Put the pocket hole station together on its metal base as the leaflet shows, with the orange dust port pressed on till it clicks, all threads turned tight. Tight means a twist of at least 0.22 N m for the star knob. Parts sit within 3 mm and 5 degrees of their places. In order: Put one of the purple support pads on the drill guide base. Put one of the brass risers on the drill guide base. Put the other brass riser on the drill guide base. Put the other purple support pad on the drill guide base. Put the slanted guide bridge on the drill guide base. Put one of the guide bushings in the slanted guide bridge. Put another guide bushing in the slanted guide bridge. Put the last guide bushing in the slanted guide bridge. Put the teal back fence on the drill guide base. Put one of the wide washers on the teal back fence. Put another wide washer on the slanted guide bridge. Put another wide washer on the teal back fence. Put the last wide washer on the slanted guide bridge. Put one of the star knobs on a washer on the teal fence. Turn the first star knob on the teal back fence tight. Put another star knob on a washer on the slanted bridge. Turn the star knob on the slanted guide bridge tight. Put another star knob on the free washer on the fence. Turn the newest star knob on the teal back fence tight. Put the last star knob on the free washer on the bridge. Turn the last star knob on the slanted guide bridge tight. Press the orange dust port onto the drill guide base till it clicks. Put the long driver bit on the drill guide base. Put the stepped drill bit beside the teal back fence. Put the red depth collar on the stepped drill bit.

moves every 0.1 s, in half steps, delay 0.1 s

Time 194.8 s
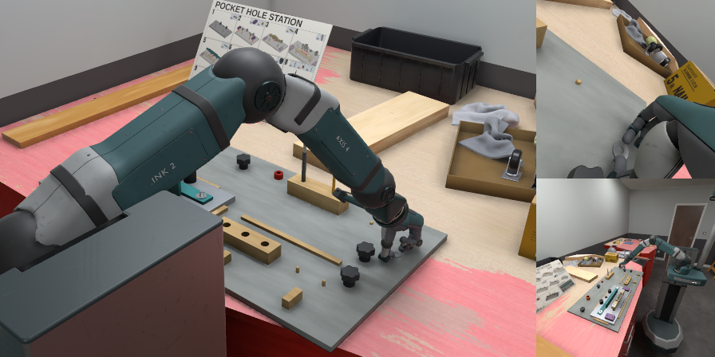C530 R567690512500600500580500560012t517524607i518557608m507544574e494578452

Rt501504498i501496498m500500497
Rm500500497
Rm500500497
hold
R500502500m500500497
R500494500
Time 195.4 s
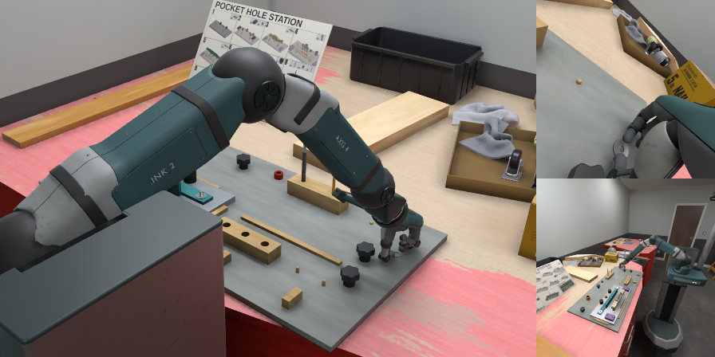C530 R567690511500600500580500560011t517526607i519559608m507544569e494577452

R500486500t500503498m500500497
R498476501
R484464503500498500500t499501499i500496498
R463452510500494500500
R436450518500490500500m500500501
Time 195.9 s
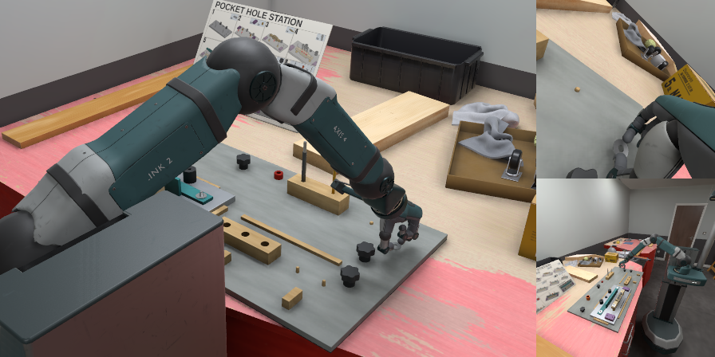C530 R565684512500600500579500561011t517526607i518559608m507544566e493574451

R410456527500488500500i501496498m500500502
R395468532500484500500t500501499
R389480534498482501500i501495498
R387486534499482503500t500502499
R385488535501482502500m500500499
